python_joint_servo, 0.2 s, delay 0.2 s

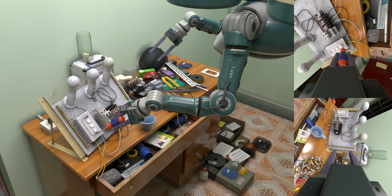R joints 52 8 -57 88 -137 64 127, 439 96 431, 43 57 -69, 75 19 63, 42. L joints -12 20 33 92 -139 47 40, 347 452 277, 73 17 -66, -68 29 -67, 25. Torso joints 684. Camera -317 1025 909, 56 -65 -51, -75 -66 0
right.servo_j([0.916, 0.143, -0.987, 1.536, -2.396, 1.125, 2.224])
right.gripper.move(0.042)
left.servo_j([-0.212, 0.342, 0.581, 1.609, -2.431, 0.812, 0.704])
left.gripper.move(0.025)
torso.move(0.684)

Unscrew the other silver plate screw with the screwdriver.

right.servo_j([0.916, 0.143, -0.987, 1.536, -2.397, 1.125, 2.224])
left.servo_j([-0.379, 0.632, 0.321, 1.592, -2.394, 0.549, 0.087])
left.gripper.move(0.000)
